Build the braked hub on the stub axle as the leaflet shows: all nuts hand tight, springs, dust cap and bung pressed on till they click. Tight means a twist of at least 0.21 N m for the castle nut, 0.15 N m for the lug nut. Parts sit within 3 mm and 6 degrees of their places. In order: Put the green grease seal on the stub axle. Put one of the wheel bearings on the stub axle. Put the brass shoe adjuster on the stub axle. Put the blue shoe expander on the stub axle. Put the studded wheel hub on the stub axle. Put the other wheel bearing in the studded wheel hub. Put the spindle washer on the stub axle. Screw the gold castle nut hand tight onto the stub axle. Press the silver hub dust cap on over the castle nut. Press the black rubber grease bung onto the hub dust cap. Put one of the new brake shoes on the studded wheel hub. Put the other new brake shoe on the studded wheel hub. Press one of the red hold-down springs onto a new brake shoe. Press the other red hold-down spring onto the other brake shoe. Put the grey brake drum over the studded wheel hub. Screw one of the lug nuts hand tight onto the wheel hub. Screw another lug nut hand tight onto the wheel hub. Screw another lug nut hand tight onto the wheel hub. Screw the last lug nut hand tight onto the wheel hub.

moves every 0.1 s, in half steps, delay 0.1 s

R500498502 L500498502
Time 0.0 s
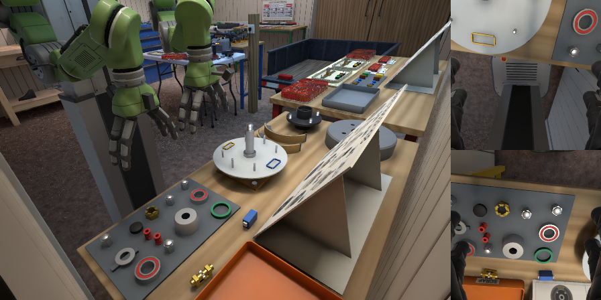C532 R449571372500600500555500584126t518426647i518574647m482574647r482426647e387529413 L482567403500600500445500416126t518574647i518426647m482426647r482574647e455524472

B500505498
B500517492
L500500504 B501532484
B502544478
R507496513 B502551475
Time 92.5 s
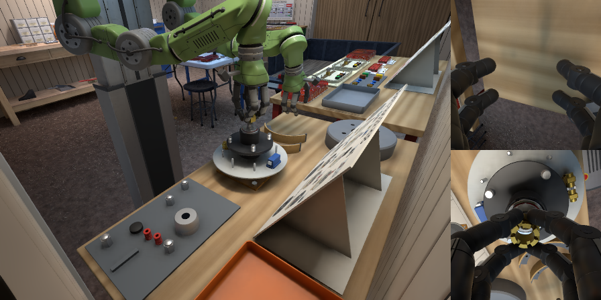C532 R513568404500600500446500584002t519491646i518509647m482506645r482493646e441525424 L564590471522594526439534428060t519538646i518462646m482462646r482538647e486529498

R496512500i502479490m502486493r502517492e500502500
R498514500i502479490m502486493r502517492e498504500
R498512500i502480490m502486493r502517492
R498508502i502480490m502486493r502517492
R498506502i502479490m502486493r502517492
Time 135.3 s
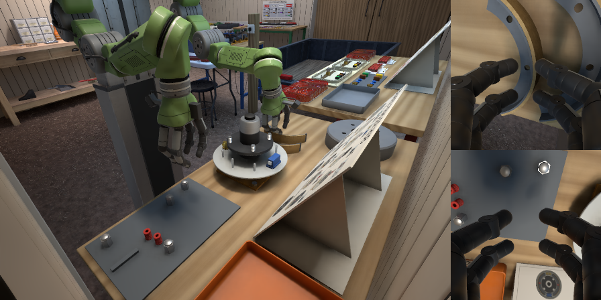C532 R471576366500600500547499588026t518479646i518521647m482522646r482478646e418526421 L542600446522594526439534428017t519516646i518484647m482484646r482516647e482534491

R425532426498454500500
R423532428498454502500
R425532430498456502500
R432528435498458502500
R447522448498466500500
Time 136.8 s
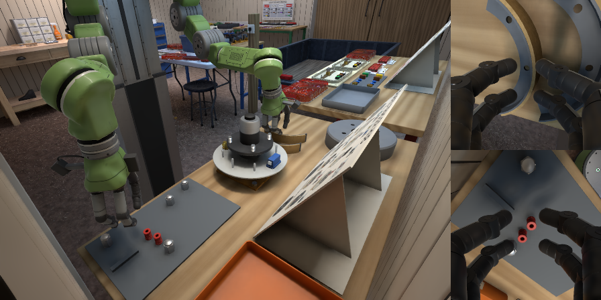C532 R444589338500600500489500599026t518479646i518521647m482522646r482478646e415527410 L542600445522594526439534428018t519517646i518483647m482483647r482517647e482534491

hold
L500508502500502500500
L500518502
L500526502
L500528504
L500522504
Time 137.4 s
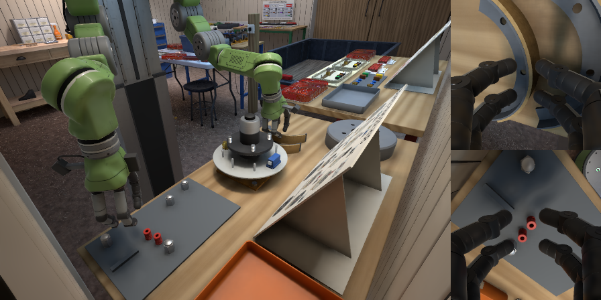C532 R444589338500600500489500599026t518479646i518521647m482522646r482478646e416527410 L542604445522594526438534429018t519517646i518483647m482483647r482517647e482535491

L500514502
hold
L498502502
hold
hold
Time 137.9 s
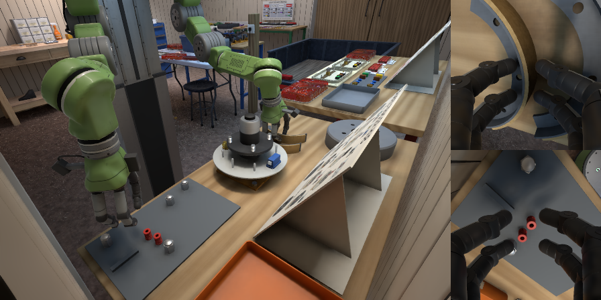C532 R444589338500600500489500599026t518479646i518521647m482522646r482478646e416527410 L542606446522594526438534429018t519517646i518483647m482483647r482517647e482536491

Lt500498500i500503500m500503500r500497500
Lt500495500i500505500m500505500r500495500
Li500506500m500505500r500495500
Lt500495500i500506500m500505500r500495500
Lt500495500i500506500m500505500r500495500
Lt500495500i500506500m500505500r500495500
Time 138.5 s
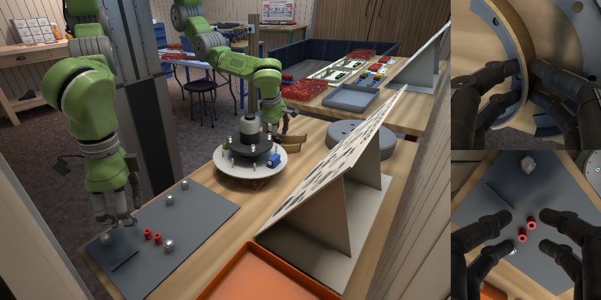C532 R444589338500600500489500599026t518479646i518521647m482522646r482478646e416527410 L542606445522594526438534429006t519511647i518489647m482489647r482511647e482536491

Lt500501500i500501500m500506500r500499500
Lt500497498i500506497m500505497r500495497
Lt500493497i500512494m500510495r500489495
Lt500488495i500516492m500514492r500483492
L500496502m500514493r500484493
L498488500
L494474495m500514493
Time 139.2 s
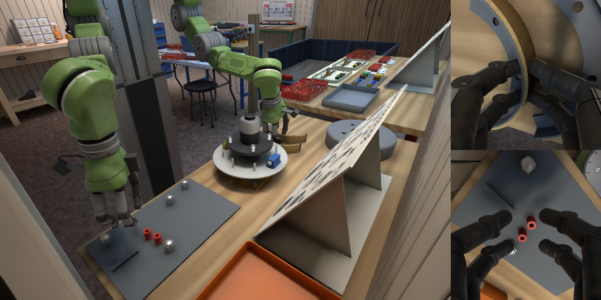C532 R444589338500600500489500599026t518479646i518521647m482522646r482478646e416527410 L542606446522594526438534429002t519509646i518491647m482491646r482509646e482536491

L486452484
L477430473
L470412463
L465404454
L461402450
